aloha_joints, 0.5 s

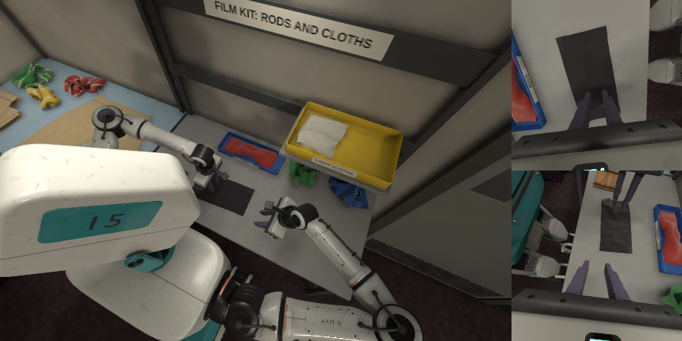R joints 120 72 -124 134 111 -53 -38, 327 -154 126, 2 52 -85, 100 -2 2, 38. L joints 104 28 -109 114 -85 77 -7, 387 96 78, 3 4 -100, -100 1 -3, 26. Torso joints 326. Base. Camera 77 -259 973, 44 22 -87, 43 -90 -1
[1.823, 0.489, -1.894, 1.996, -1.485, 1.338, -0.118, 0.20, 2.094, 1.264, -2.159, 2.339, 1.939, -0.932, -0.663, 0.30, 0.326, 0.000, 0.000, 0.000]

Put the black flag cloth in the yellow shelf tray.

[1.756, 0.278, -1.838, 1.695, -1.428, 1.349, -0.199, 0.23, 2.046, 1.519, -2.125, 2.223, 2.219, -1.027, -1.077, 0.33, 0.326, 0.000, 0.000, 0.000]
